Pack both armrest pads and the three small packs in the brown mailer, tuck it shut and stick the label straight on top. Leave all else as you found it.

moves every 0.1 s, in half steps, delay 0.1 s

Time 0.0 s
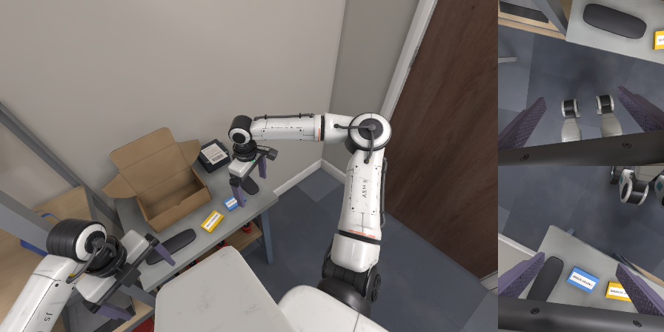C547 R484665373500600500445500417128e557596354 L422650293500600500555500583128e412594220

hold
B497500496
B490500486
B480500472
B470501458
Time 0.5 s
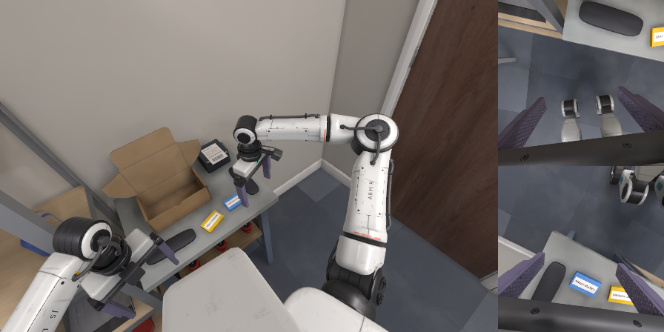C547 R490665372500600500442500418128e560596353 L426650294500600500558500582128e413594220

R506498500 L504498501 B461502447
B455503438
B451503431
B448503428
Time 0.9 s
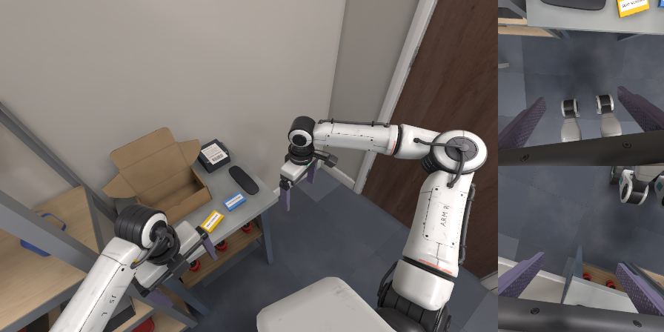C547 R528665364500600500429500429128e591596334 L452650298500600500571500571128e425594227

B448503427
R501500499 B450504430
B453504435
B459503443
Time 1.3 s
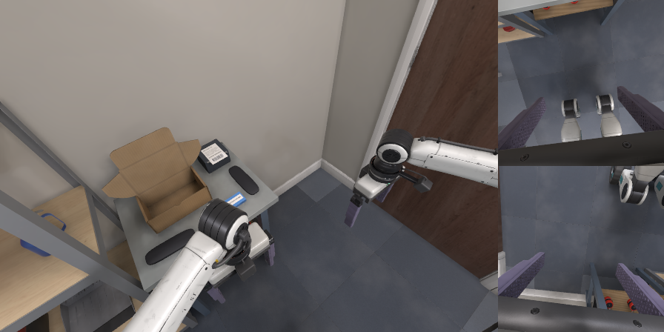C547 R574665343500600500416500446128e629596300 L485649295500600500584500554128e443594232

B467501453
R497500503 B475500465
B485500478
R496500502 L497502500 B495500490
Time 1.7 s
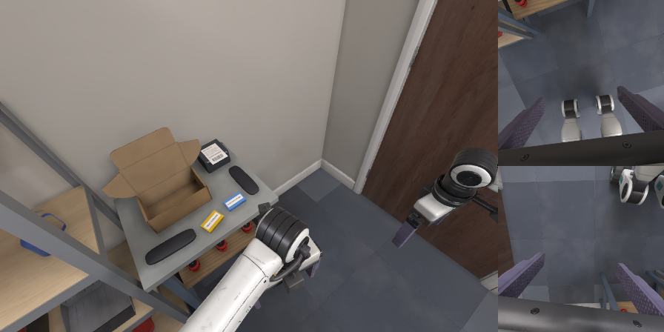C547 R599665326500600500409500458128e650596273 L504649290500600500591500542128e456594233

L496502502 B505500492
B515500484
B523500470
R501502501 B531499458
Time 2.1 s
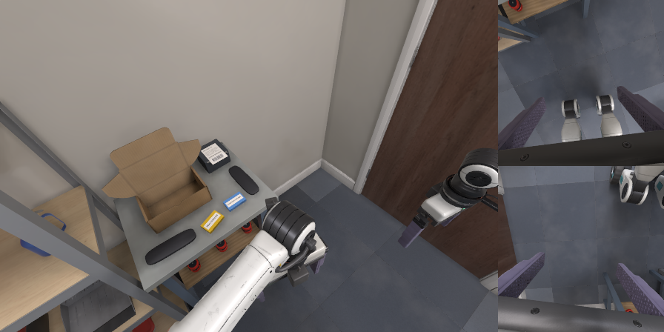C547 R602665327500600500408500462128e652596271 L506649295500600500592500538128e457594238

B538498447
L501500501 B545497439
B550497432
R503502500 B553497428
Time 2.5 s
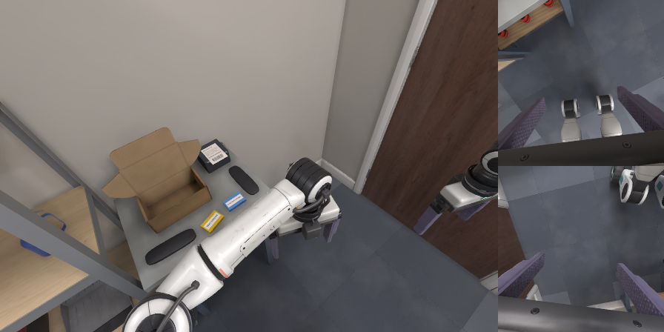C547 R619665333500600500403500478128e658596269 L519649318500600500597500522128e460594267

L503502500 B555496425
R501500499 B556496424
B555496425
B552496428
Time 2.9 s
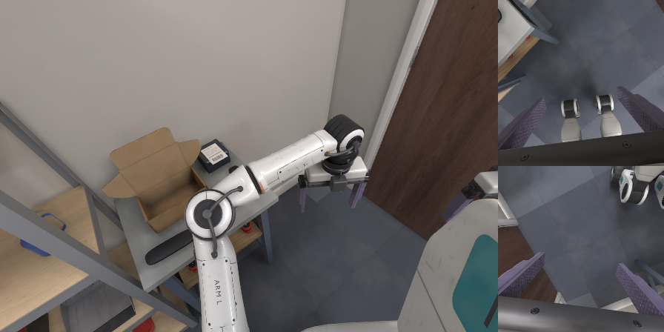C547 R645665337500600500400500503128e667596265 L545650348500600500600500496128e477594318

L500498500 B548497434
R500500500 B544497441
B537498449
L499500499 B530499459
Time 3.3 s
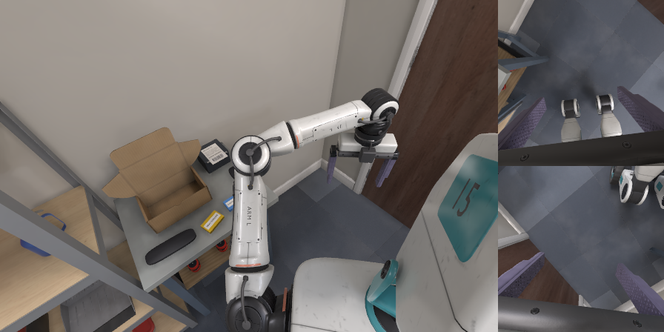C547 R662665336500600500402500520128e672596261 L565650364500600500598500480128e491594343

R499498499 B521500471
L497498500 B512500483
R499498501 L497498500 B505500495
B502500505
